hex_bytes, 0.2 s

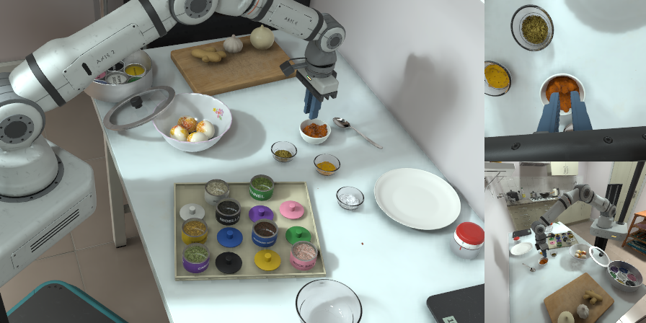R 237 997 1290, -1 100 0, -46 -1 89, 14. Base. Camera 1086, 5 67 74, 100 -7 0

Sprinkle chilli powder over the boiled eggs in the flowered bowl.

76B7B588C800800800DF6800800800
